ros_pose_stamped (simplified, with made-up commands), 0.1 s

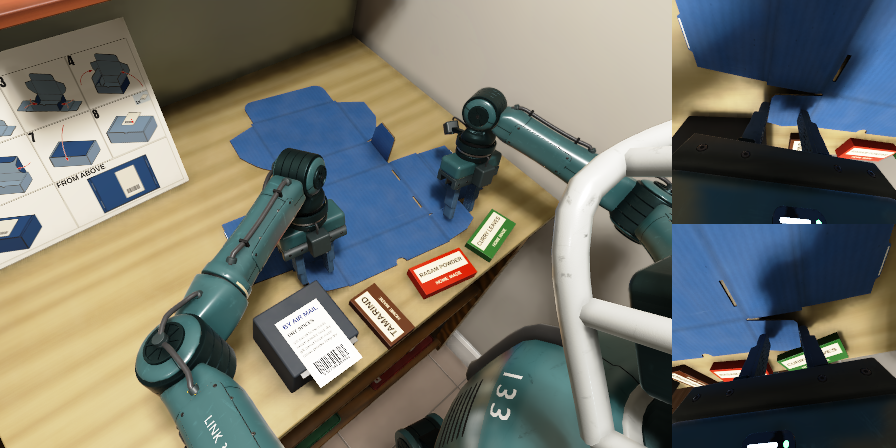R 454 -322 27, -27 8 -96, 0 -100 -9, 41. L 456 0 27, -27 -7 -96, -2 -100 8, 40. Base. Camera 113 270 758, 45 -39 -80, -50 -85 13
right_pose: {position: {x: 0.4535, y: -0.3215, z: 0.0275}, orientation: {x: -0.990, y: -0.005, z: 0.135, w: 0.042}}
right_gripper: {position: 0.0414}
left_pose: {position: {x: 0.4561, y: 0.0004, z: 0.0274}, orientation: {x: 0.990, y: -0.015, z: -0.137, w: 0.039}}
left_gripper: {position: 0.0399}
base: {forward: 0.0000, left: 0.0000, turn_left: 0.000}

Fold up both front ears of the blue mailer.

right_pose: {position: {x: 0.4529, y: -0.3150, z: 0.0384}, orientation: {x: -0.988, y: -0.051, z: 0.132, w: 0.054}}
right_gripper: {position: 0.0405}
left_pose: {position: {x: 0.4545, y: -0.0063, z: 0.0383}, orientation: {x: 0.988, y: -0.056, z: -0.136, w: 0.053}}
left_gripper: {position: 0.0390}
